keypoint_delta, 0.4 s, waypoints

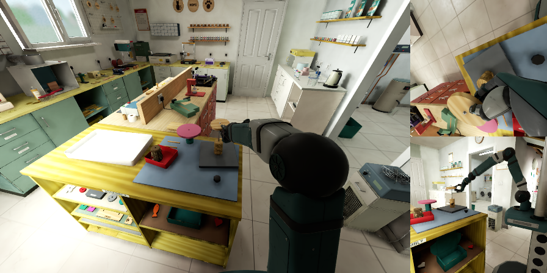R 96 441 686, -22 2 97, 12 99 0, 5, tips 15 36 124, 22 56 126, 6 57 125. Base. Head 0 36. Camera 1537, 0 59 81, 100 0 0

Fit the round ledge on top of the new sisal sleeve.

R500557500500504500499493500t505539479i497471484m499485492 B500500500
